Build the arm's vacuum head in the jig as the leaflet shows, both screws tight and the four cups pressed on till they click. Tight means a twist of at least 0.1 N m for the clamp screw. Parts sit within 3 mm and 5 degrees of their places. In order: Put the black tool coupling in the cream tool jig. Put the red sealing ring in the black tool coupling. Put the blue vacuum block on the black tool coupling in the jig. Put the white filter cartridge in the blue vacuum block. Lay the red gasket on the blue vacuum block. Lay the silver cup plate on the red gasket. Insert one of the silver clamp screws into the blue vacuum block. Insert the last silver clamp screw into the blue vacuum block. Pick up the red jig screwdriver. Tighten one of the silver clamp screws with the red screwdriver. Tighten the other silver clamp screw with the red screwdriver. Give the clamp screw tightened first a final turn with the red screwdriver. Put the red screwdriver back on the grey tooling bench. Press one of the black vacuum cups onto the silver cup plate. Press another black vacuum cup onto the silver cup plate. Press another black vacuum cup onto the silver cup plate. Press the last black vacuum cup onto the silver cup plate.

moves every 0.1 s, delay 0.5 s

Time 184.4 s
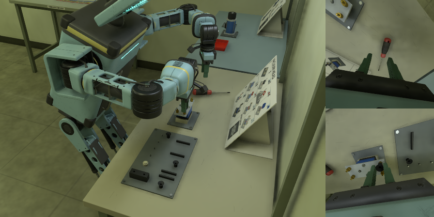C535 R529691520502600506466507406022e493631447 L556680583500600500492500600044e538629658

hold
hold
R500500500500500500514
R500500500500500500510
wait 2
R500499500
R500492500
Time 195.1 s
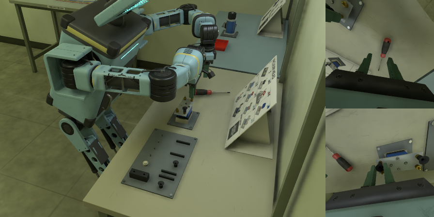C535 R539689546502600506466507406021e504632472 L556681583500600500492500600044e538629658

R500499499499500501500
R499497500
R499498500
R499502500
R500505500
R500506500
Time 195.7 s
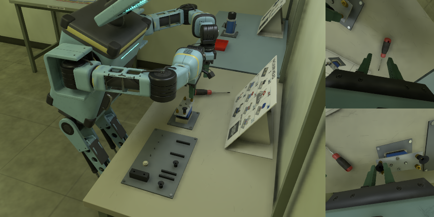C535 R539689546502600506466506406021e505632473 L556680583500600500492500600044e538629658

R500508500
R500510499
R500500500500500500500
R500500498499500501500
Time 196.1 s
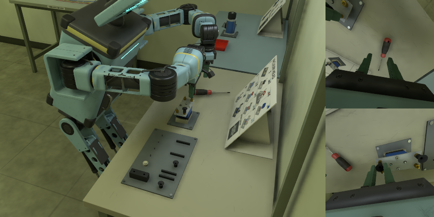C535 R538689546501600505466506406021e505632473 L556680583500600500492500600044e538629658

hold
hold
hold
hold
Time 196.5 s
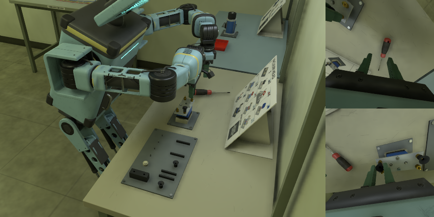C535 R538689547502600506466507406021e505632473 L556680583500600500492500600044e538629658

hold
R499500499500502500500
R500500499499504500500
R500501499499507500500
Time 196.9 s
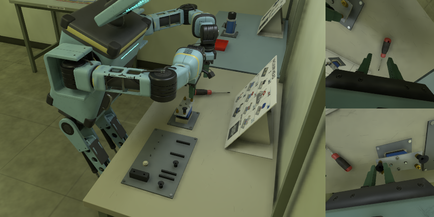C535 R538689546501600505466506406021e505632473 L556680583500600500492500600044e538629658

R500501499500510500500
R500502499500511501500
R500502499500512501500
R500503499500512500500
R500503499500511500500
R500504499499508501500
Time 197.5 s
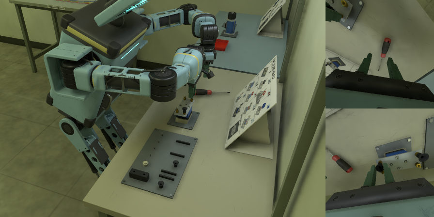C535 R538689546502600505459505409021e505632473 L556680583500600500492500600044e538629658

R500505499
R500506499
R500505499
hold
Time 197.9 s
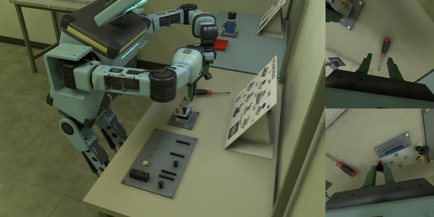C535 R538690546503600505444506418021e504632472 L556680583500600500492500600044e538629658

hold
R500500500500500500500
hold
hold
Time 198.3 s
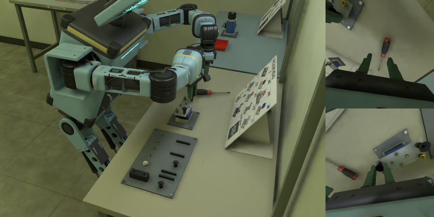C535 R538691546503600505439505421021e505633473 L556680583500600500492500600044e538629658

hold
R500500500500500500515
R500499500500500500510
R500491499
R499482496
R496482480499499500500
R493487464499498500500
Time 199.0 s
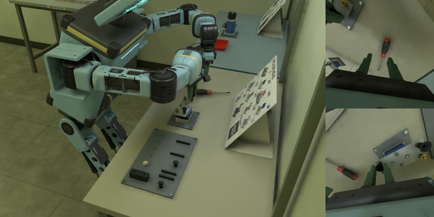C535 R538691546503600505439506421031e505633473 L556680583500600500492500600044e538629658

R491493453500496500500
R490498449499495500506e479497458
R489501449499494501500e476497459
R489501451499494501500 L500500500
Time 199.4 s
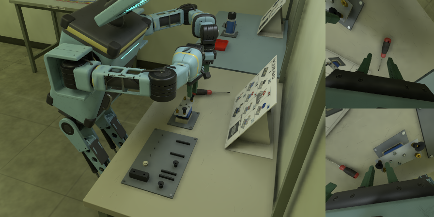C535 R538686543503600504440505420031e504630470 L556680583500600500492500600044e538629658

R490501450498495501500
R490502449498495500500
R490502449499494500500
R490501449499494501500e468499471
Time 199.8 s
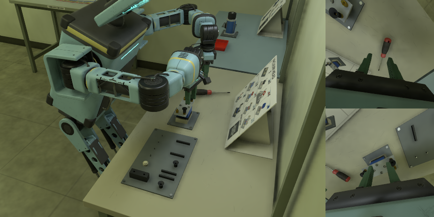C535 R534684521503600504446504416037e495629451 L556680583500600500492500600044e538629658

R490501449498494501500e468497474
R490501449498494500500e467499476
R490502449498495500500e465502477
R490502449499495501500e467502481
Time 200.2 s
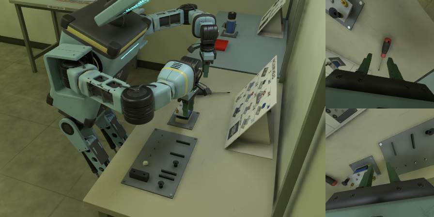C535 R530684499502600502453503412037e482631435 L556680583500600500492500600044e538629658

R490507450499496501500e469504484
R491515454499497500500e472507487
R493526464499498500500e479510491
R495534475
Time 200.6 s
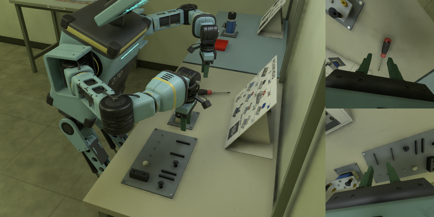C535 R526685477501600501461501408037e468630424 L556680583500600500492500600044e538629658

R498531487
R500522496
R500512500
hold
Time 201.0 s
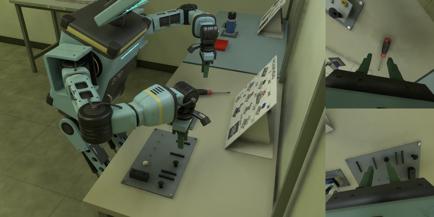C535 R523691457500600500466500406037e456633418 L556680583500600500492500600044e538629658

hold
hold
hold
hold
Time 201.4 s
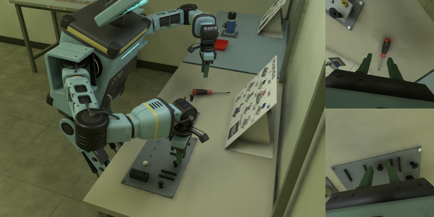C535 R522702454500600500466500406037e454637418 L556680583500600500492500600044e538629658

hold
R494502504
R488506507
R488513506
R492519504
R496518503
R499512501
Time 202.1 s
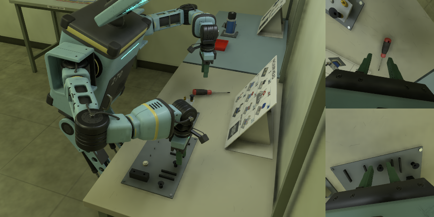C535 R521702454500600500466500406037e454638417 L556680583500600500492500600044e538629657

R500506500
hold
hold
R500499500500500500463
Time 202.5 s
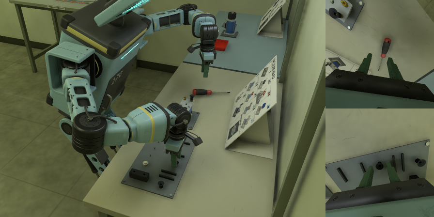C535 R518709456500600500466500406037e452641417 L556680583500600500492500600044e538629657

hold
R500500500
hold
hold
hold
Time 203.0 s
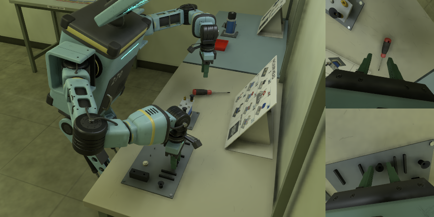C535 R517710456500600500466500406037e452641417 L556680583500600500492500600044e538629657

R500490500
R500479500e499489499
R500465502e499483499
R500456507e500482499
R501454516e507482502
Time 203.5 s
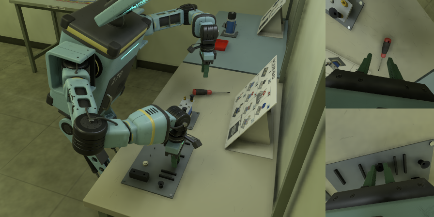C535 R517710457500600500466500406022e452641417 L556680583500600500492500600044e538629657

R502457526e515483505
R504468539501500500500e523486509
R504483548e530491513
R505491552
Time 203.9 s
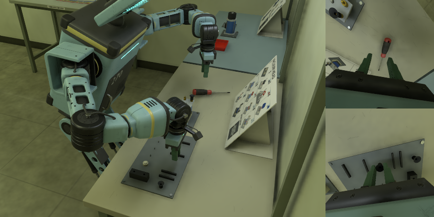C535 R517696458500600500466500406022e452635417 L556680583500600500492500600044e538629657

R504497554
R504499554
R504500554
R504500554e537496530
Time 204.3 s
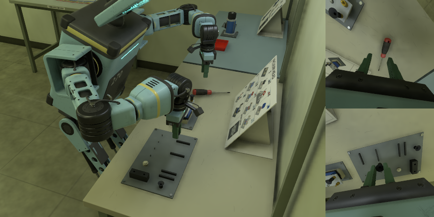C535 R518682473501600500466500406022e461629421 L556680583500600500492500600044e538629657

R504500553501500501500e536495534
R504503551e533498535
R504508545
R502513530
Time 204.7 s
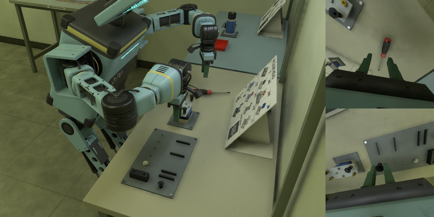C535 R520681497501600500466500406022e478628432 L556680583500600500492500600044e538629657

R501516514
R500510504
R500503500
hold
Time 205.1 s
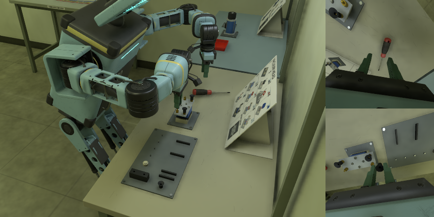C535 R521683519500600500465500406022e492627447 L556680583500600500492500600044e538629657

hold
hold
hold
hold
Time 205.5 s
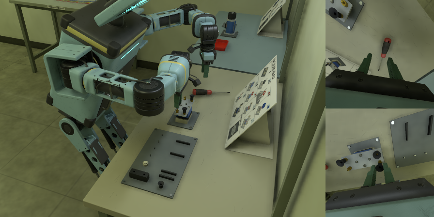C535 R521687522500600500465500406022e494630450 L556680583500600500492500600044e538629657

R500502500
R499504500501500499500
R498505500502501499500
R499505499501504500500
R500505499500508500500
R501504500500511500500
R500504500500512500500
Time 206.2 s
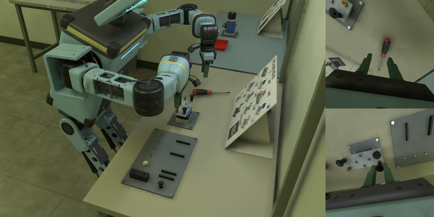C535 R521688522501600501466501406022e494630449 L556680583500600500492500600044e538629658

R500505500500512500500
R501506500500511500500
R501507500500506501500
R501509500
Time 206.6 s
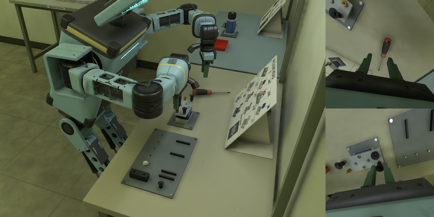C535 R520689522501600502456502410022e493632448 L556680583500600500492500600044e538629657

R500511500
R501500500
hold
hold
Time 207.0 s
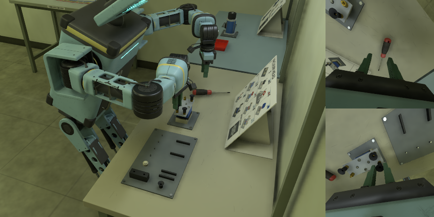C535 R520689522502600502444503417022e493632448 L556680583500600500492500600044e538629657

hold
hold
hold
hold
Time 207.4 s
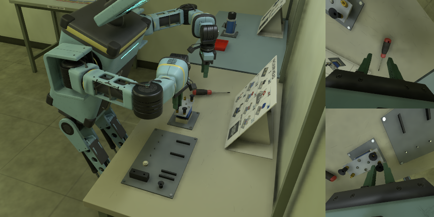C535 R521689522501600502444502417022e493632448 L556681583500600500492500600044e538629657

R499500501500499500500
R499500501500496500500
R499502501500493500500
R500503501500491500500
R500503500500490500500
R500503500500490500500
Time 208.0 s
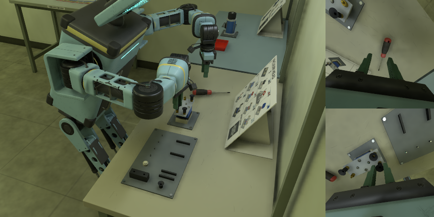C535 R521689522501600502444502417022e493632449 L556680583500600500492500600044e538629657

R499502500500490500500
R499502500500492500500
R499504500500496500500
R499505500
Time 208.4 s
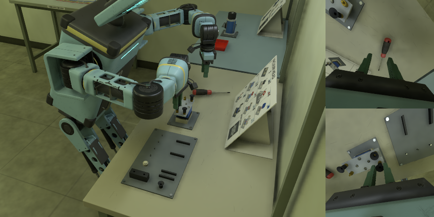C535 R521689523501600502453502412022e493632449 L556680583500600500492500600044e538629657

R500505500
R500504499
hold
hold
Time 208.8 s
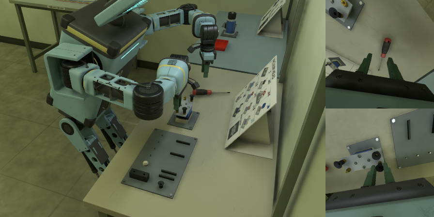C535 R521690523501600502465502406022e493633449 L556680583500600500492500600044e538629658

R500500500500500500500
hold
L500500500
hold
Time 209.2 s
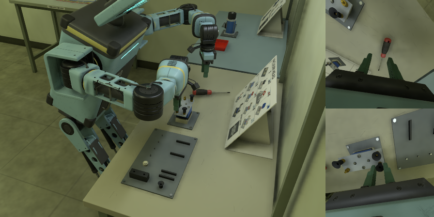C535 R520691523501600502465503406022e493634449 L556680583500600500492500600044e538629657

R500500500500500500514
R500500500500500500510
hold
hold
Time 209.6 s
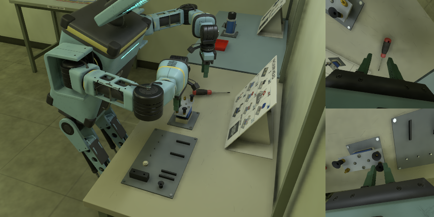C535 R520691523501600502466502406022e493634449 L556681583500600500492500600044e538629657

hold
R500495499
R500486499
R498482488
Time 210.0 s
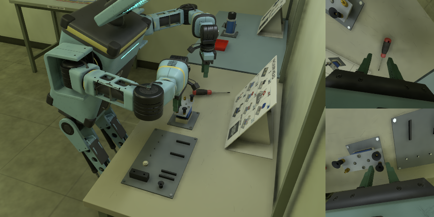C535 R520691523501600502466502406032e493634449 L556680583500600500492500600044e538629658

R495484470
R493490455
R492496449499500501506
R492500448e463498466
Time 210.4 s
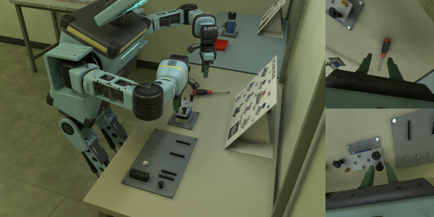C535 R521689523501600502465502406032e493632448 L556681583500600500492500600044e538629658

R493501448499500500500e461498469
R493501448e460500472
R492502449499500500500e460502476
R492502448e461502480
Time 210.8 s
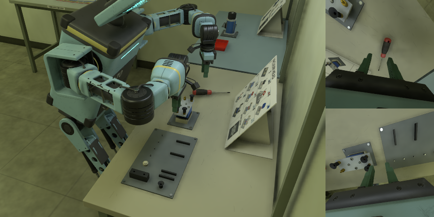C535 R518684505501600502465502406038e482631435 L556680583500600500492500600044e538629658

R492501447e461501483
R492501447499500501500
R492500448
R492501449498500500500
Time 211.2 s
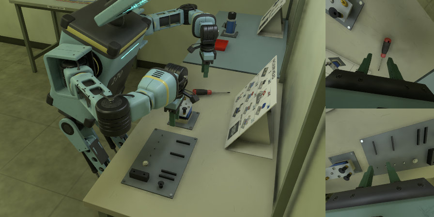C535 R515684483501600501466502406038e465631423 L556681583500600500492500600044e538629658

R492501448
R492505448
R492511449e475501496
R494521457
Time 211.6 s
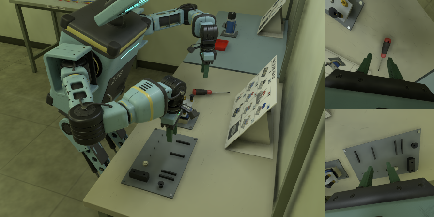C535 R512685460500600501466501406038e448632416 L556681583500600500492500600044e538629658

R496531469499500500500
R497533482
R498527492
R500515498
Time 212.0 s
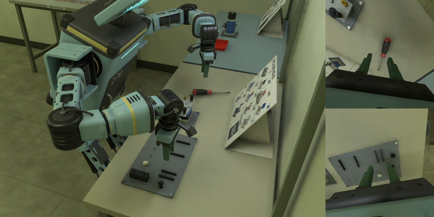C535 R509687437500600500466500406038e436633413 L556681583500600500492500600044e538629658

R500506500
hold
hold
hold
